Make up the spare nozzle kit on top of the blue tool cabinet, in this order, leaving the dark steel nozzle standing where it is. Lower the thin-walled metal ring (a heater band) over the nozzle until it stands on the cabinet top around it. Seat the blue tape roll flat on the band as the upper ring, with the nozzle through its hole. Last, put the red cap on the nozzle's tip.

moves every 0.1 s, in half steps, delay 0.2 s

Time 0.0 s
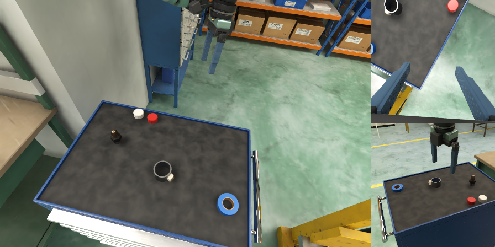C552 R525596380488598484483514598080e460545408

hold
R493508487500498500500
R482522470499494502500
R474532456495484504500
R471536448493474508500
R471536448493468510500
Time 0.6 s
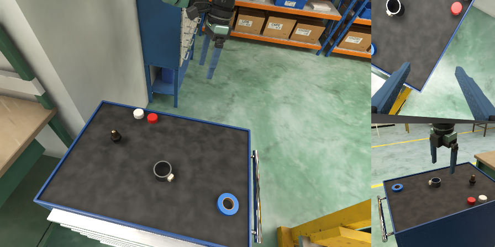C552 R522600375488598483479514597080e459547408

R474532452491466509500e485520510
R475530454491464509500
R476530455490464510500
R476530455490466510500
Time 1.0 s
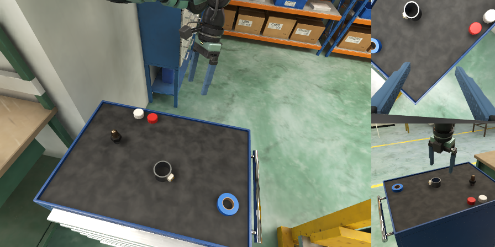C552 R516607364487596475455517588080e456553409

R476530455493466510500
R476530455493466510500
R476530455491466509500
R476530455491466509500e486516517
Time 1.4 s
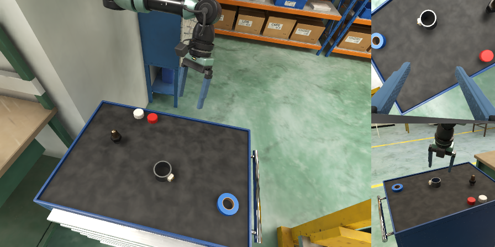C552 R511614354488593466432517571080e453559411

R478528456491466509500
R479528455490466510500
R476530455493466510500
R476530455493466510500
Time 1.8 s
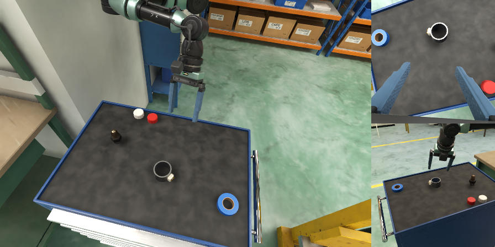C552 R505621344492590457414516549080e450563415

R478530456491464509500
R478530456491464509500
R478528456491466509500
R478528456491466509500
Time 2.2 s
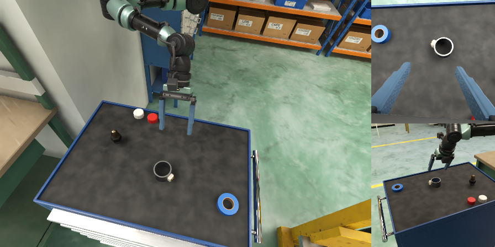C552 R500628334498587450403511523080e448568418

R479530459493466510500e498514504
R476534455492466511500e500512500
R475542450491468509500e503518495
R478546456494476506500
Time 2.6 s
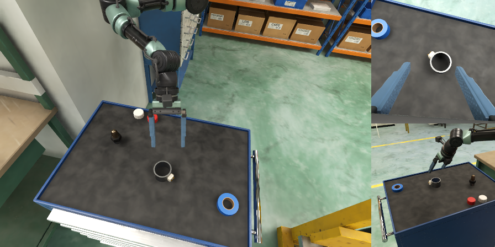C552 R495635324506584445400505497080e447572419

R485540469495488504500
R491526484497496501500
R496512495
R500502500500500500500
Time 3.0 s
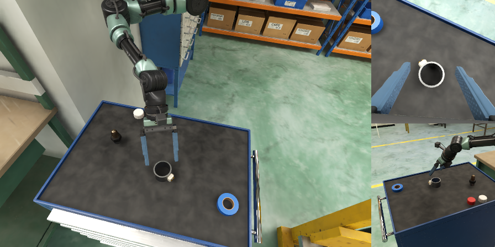C552 R491644316511582443402500482080e448577417

hold
hold
R500508500500496500500
R503522499500490500500
R504530500500486500500
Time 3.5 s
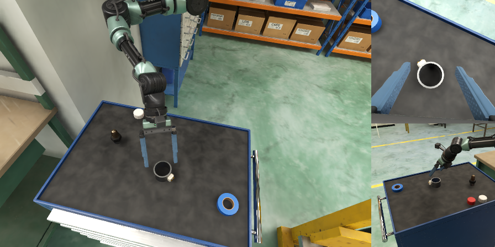C552 R491645315511582443402500481080e448578416

R504532500500484500500
R504534500500484500500
R504538500500486500500
R502540501500490500500
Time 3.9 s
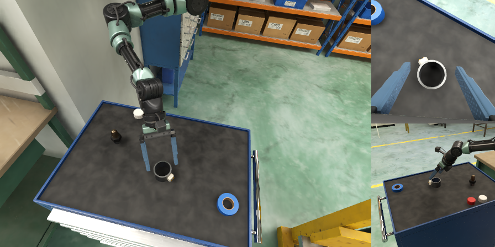C552 R491651315516582445404500472080e449581416

R502538501
R502528501
hold
hold
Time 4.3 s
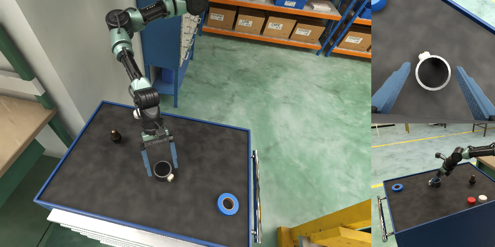C552 R492659315521582446407500464080e450586416

R500500500500500500460
R498500499500500500460
R500500500500500500460
R500500500500500500460
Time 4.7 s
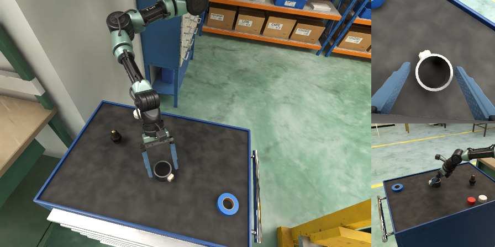C552 R492661315521582446407500464075e450587416

R500500500500500500490
R493486505500500500490
R483464511500502500490
R463450523500512500500
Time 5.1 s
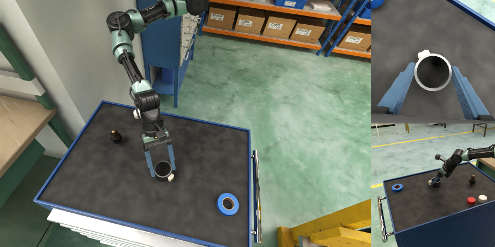C552 R492661315521582446407500464062e450587416

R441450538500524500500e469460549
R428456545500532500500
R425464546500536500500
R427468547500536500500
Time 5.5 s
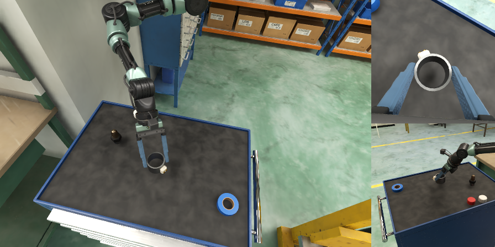C552 R484652321515582444404500474062e445581423

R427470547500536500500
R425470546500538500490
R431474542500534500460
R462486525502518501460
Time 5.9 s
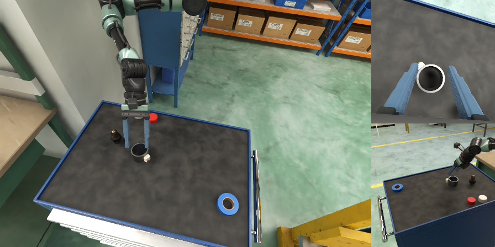C552 R467644331499581442400500501052e440576437

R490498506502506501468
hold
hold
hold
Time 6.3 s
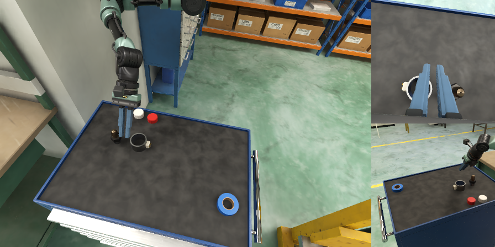C552 R458640337490581443402500517003e439574443

R506506506500508500540
R510512510501516498540
R512514511501524498540
R510514510503530499540
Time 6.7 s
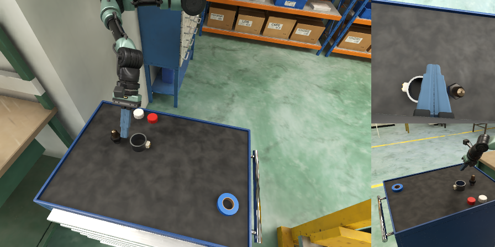C552 R459641338488582443402500520006e439575442

R510514510503532499540
R509514512501534498531
R509514512501534498500
R509516512503534499500
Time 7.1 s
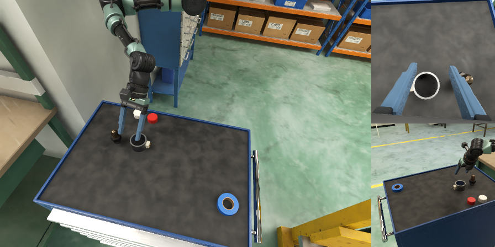C552 R461644340477582448408500540064e440578438

R509516512503534499500
R509516512503534499500
R508516511503532499500
R508518511503530499500
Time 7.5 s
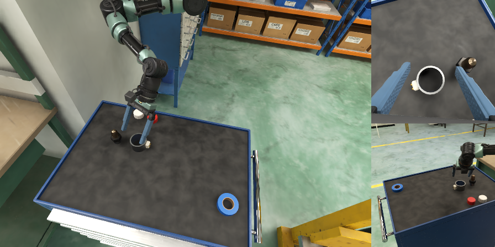C552 R463648343466583457422501563080e442583431

R507520508503522499500
R506520506500514500500
R503512504
hold
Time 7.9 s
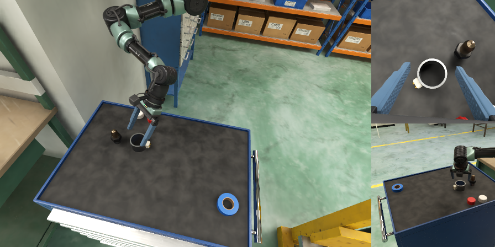C552 R465652345458584467438500578080e445587425

hold
hold
R498518499
R496534498
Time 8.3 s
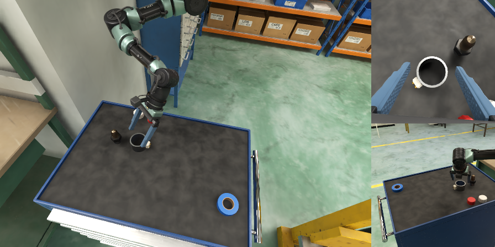C552 R465653345457584468440500580080e446588424

R496536495
R496530495
R498516499
hold
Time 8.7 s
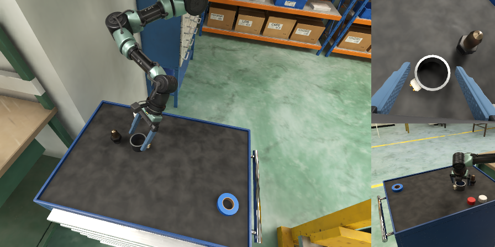C552 R464660345457584468440500580080e447591424

hold
R500500500500500500460
R500502500500500500460
R500500500500500500460
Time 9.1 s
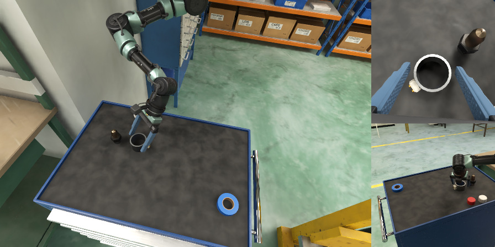C552 R464661345457584467440500580080e447592424

R500500500500500500460
R500500500500500500490
R500500500500500500490
R500488500500500500490
R500468500
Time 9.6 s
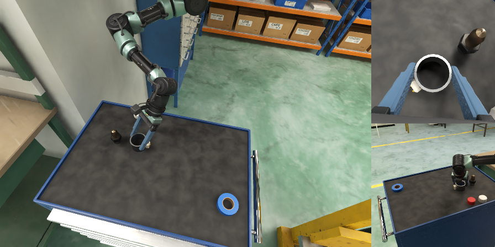C552 R464661345457584467440500580060e447592424

R493444501500494500500
R486422501500484500500
R470418504500474500500
R448430508500470500500
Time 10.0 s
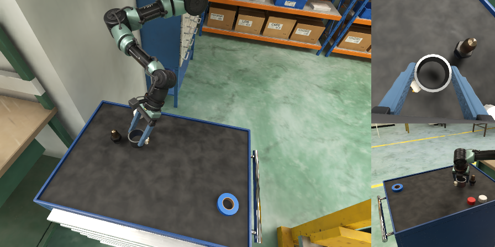C552 R463652345458584466437500578060e446588425

R431450510500470500500
R425468512500472500500
R435490510500478500500
R458512507500488500500
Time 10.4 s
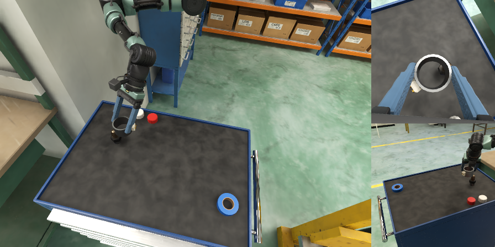C552 R451638347467584458421500562060e440578439

R480518503
R493510501
hold
hold
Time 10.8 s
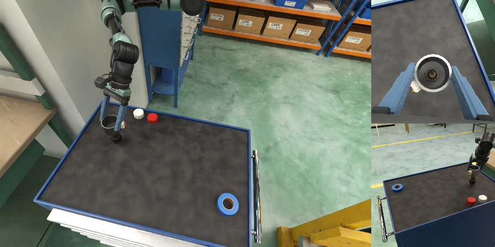C552 R443640348470584455417500555060e438578448

hold
R502524501
R500550500
R500566500
R500574500
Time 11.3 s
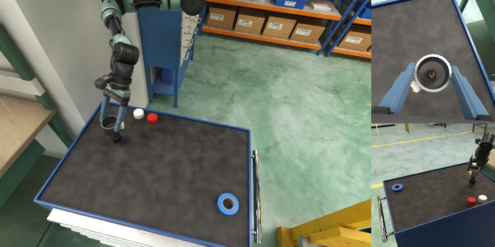C552 R443642348470584455417500555060e438579448

R500564500
R500546500
R502526501
R502510501500498500520
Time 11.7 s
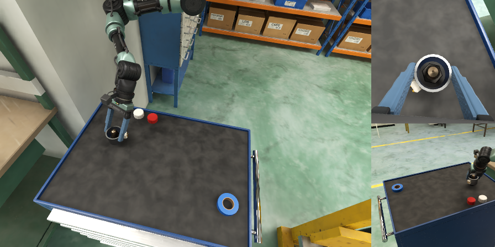C552 R443657348470584455417500555060e440588447

R500502500
hold
hold
hold
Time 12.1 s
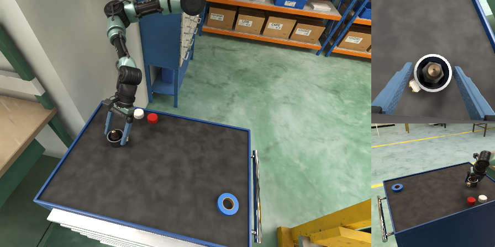C552 R443661348471584455416500555079e440590447

hold
R500474500
R504446497
R518426492500496500500
R536418479497490501500
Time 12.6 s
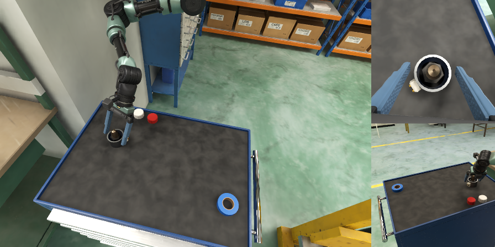C552 R443659348471584455416500555080e440588447

R561440463497486501500e501466464
R583472452497482501500e509482441
R593496446497478501500
R593508446497478501500
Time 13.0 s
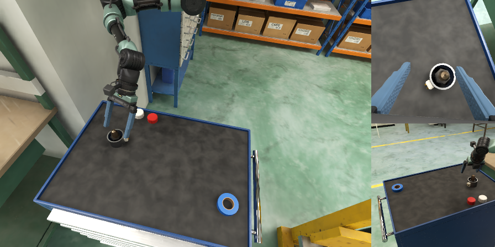C552 R451643343473584452413500549080e439580443

R593512446497478501500
R595514447496478500500
R596514445496478500500
R596514445497478501500
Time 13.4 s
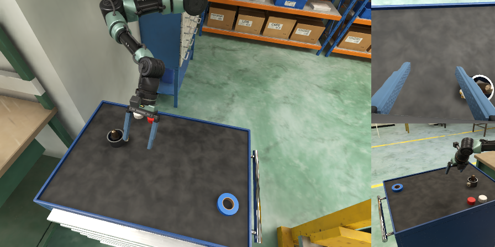C552 R472644331481583447406500534080e443581428

R595514447497478501500
R595512447496476500500
R595512447496476500500
R595512447496478500500
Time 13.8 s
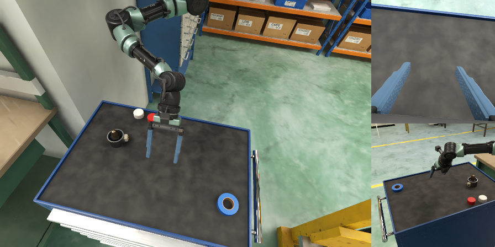C552 R493647319490581443402500517080e452585413

R595512447496478500500
R594512449496478500500
R594512449496478500500
R595514447496480500500
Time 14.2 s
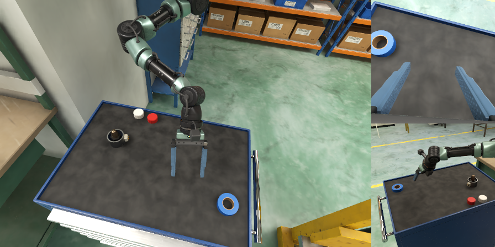C552 R515650306501580440400500500080e464587400

R592516448497482501500
R585518453497488501500
R562524465498494499500
R536526479
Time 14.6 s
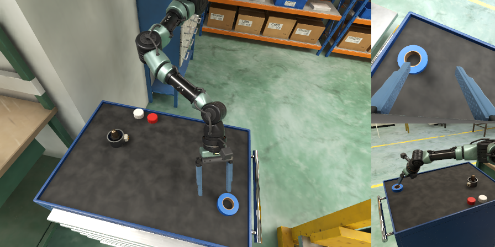C552 R536653295510578439401500484080e480589389

R515514490498498499500
hold
hold
hold
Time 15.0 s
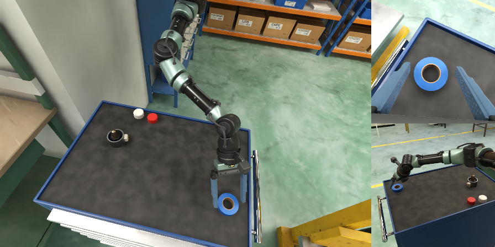C552 R545658289512578439402500481080e491592385

R503516499
R507530499e515510497
R506534501e514510499
R502528501
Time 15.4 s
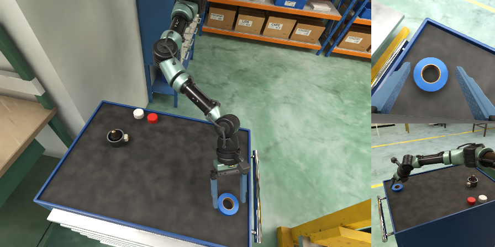C552 R545659289512578438402500481080e491593385

R498516499
hold
R500500500
hold
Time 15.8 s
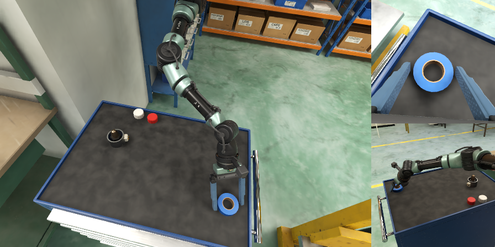C552 R546665289512578438402500481080e494595385

R500500500500500500460
R500500500500500500460
R500500500500500500460
R500500500500500500490
R499496502500500500490
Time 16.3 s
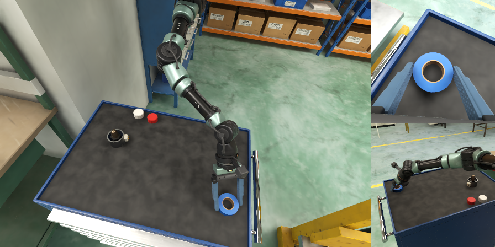C552 R546665289512578438402500481067e494595385

R486480508500502500490
R471462516
R444460531500506500500
R419468545500510500500
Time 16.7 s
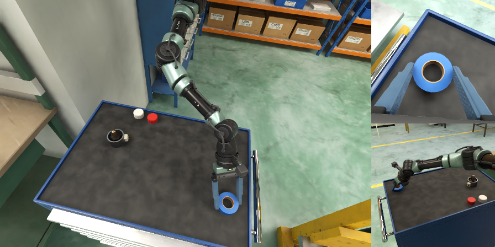C552 R545663290512578438402500481066e491594386

R408478552500516500500
R405484553502522501500
R403486552502524501500e432488545
R402486554500526500500
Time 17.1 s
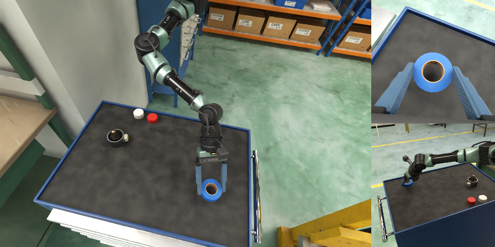C552 R529656299507577437401500489066e474592393

R401486553500526500500
R401486553503526499500
R402486554503524499500
R404486555502524501500
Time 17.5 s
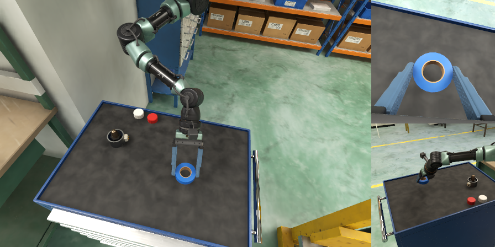C552 R507652311495577436400500508066e459590405

R402484554500526500500
R402484554500526500500
R404486555502524501500
R404486555502524501500
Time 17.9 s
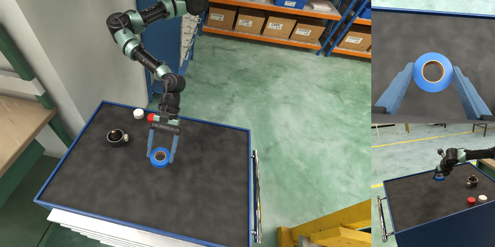C552 R486649323483578439404500527066e448588419

R404484555500524500500
R405484553500524500500
R405486553500520500500
R412490550500516500500
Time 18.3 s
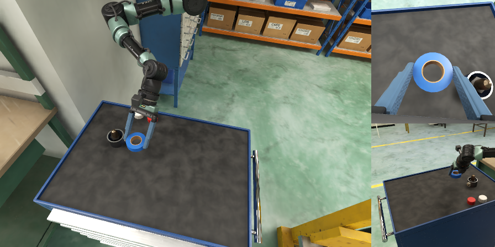C552 R464645336472578443410500544066e442585435

R433500539
R457508525502504501500
R478506511
R494502503
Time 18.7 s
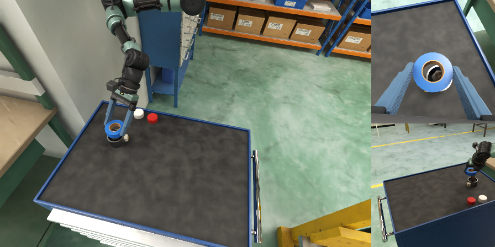C552 R446644347466578447416501554066e439583449

hold
hold
R502522501
R502544501
